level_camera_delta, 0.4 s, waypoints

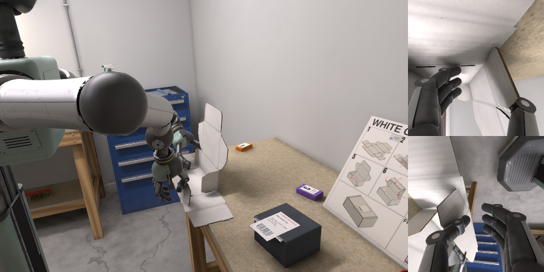R -136 455 800, 1 93 36, -96 12 -27, 22, tips 0 -20 145, 23 19 146, 0 19 147, -23 19 146. L -70 466 1052, 46 65 -61, 87 -19 45, 54, tips 0 37 145, 23 -36 146, 0 -35 147, -23 -35 147. Base. Camera 1367, -2 33 95, 100 7 0

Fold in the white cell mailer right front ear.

R496500559499500505501t500499500i500500500m500500500r500501500 L500519500502500498498t500498500i500499504m500500500r500501500 B500501500
